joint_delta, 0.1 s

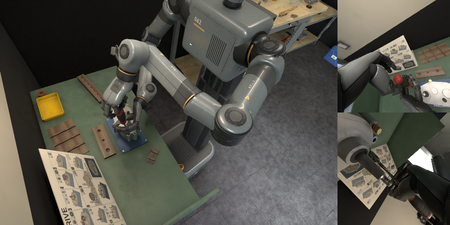R joints 6 34 -51 99 -83 -24 15, 538 -31 1054, 99 -16 0, 16 98 -15, 3, tips 17 37 124, 24 56 125, 6 57 124, -13 57 121. L joints 77 38 -72 116 55 -99 103, 519 -27 1194, -12 -1 -99, -96 -24 12, 49, tips 17 -14 124, 27 -79 125, 6 -80 125, -13 -41 67. Torso joints 843. Base. Camera 698 393 1807, -42 -39 -82, -77 63 10

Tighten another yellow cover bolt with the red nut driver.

Rt500500500i500500500m500500500r500500500 L491499490501487507505496t500497500i500502500m500502500r500500499 B500500500
